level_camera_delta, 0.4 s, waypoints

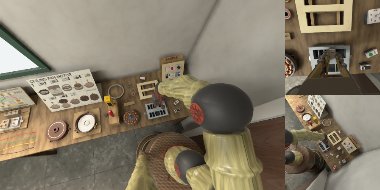R 119 851 314, 1 100 1, 97 -2 23, 21. Camera 915, 0 91 42, 100 0 0

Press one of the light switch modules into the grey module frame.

R501523497500500500490
